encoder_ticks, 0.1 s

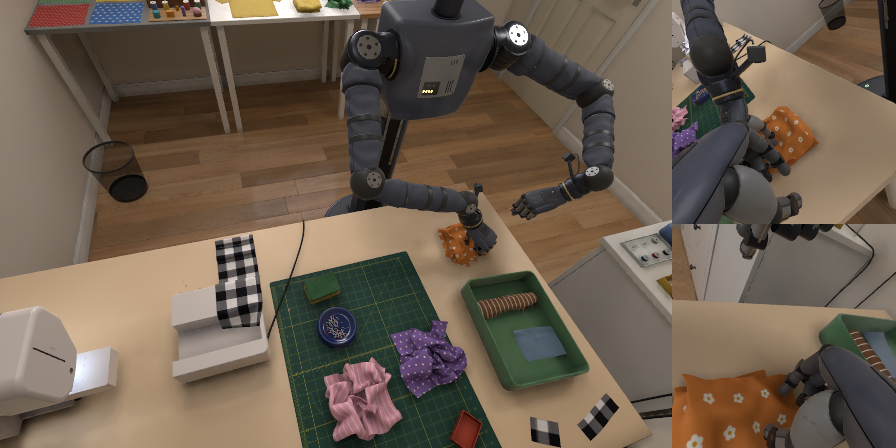R joints 54 12 -94 86 32 -45 50, 460 114 767, -7 8 -99, 73 69 0, 20, tips 15 22 124, 16 71 126, 7 44 74, -10 40 66, -21 39 60. L joints 59 61 -77 95 112 -70 -76, 430 251 873, -8 2 -100, 20 98 0, 10, tips 15 -29 125, 15 -65 125, 6 -44 74, -10 -40 66, -22 -39 59. Torso joints 730. Base. Camera 874 -573 1677, -54 23 -81, 28 96 8
2668,2186,975,3024,2410,1532,2612,20,15,22,124,16,71,126,7,44,74,-10,40,66,-21,39,60,2715,2738,1172,3134,3319,1256,1178,10,15,-29,125,15,-65,125,6,-44,74,-10,-40,66,-22,-39,59,730,0,0,2048

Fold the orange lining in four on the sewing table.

2664,2185,974,3019,2406,1536,2612,19,15,22,124,16,71,126,7,44,74,-10,40,66,-21,39,60,2715,2737,1172,3132,3319,1255,1177,10,15,-29,125,15,-65,125,6,-44,74,-10,-40,66,-21,-39,59,729,0,0,2048
